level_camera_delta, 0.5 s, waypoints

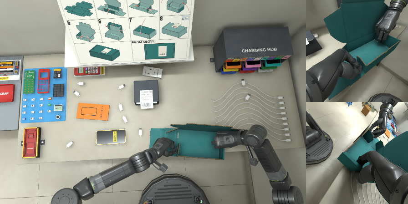R 324 1136 48, 9 100 2, -99 9 -11, 4, tips 17 35 123, 23 54 123, 6 52 121, -10 44 55, -22 41 51. L 98 1132 14, 52 82 -23, -39 0 -92, 0, tips 14 -40 124, 23 -46 124, 5 -49 124, -10 -41 60, -22 -40 55. Base. Camera 1984, 0 98 22, 100 0 0

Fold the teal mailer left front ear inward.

R501510498498500500496t502526489i498492497m499495498r500500501l501500501 L509500505500503500500t501496499i501498501m500500500r500500500l500500500 B500500500
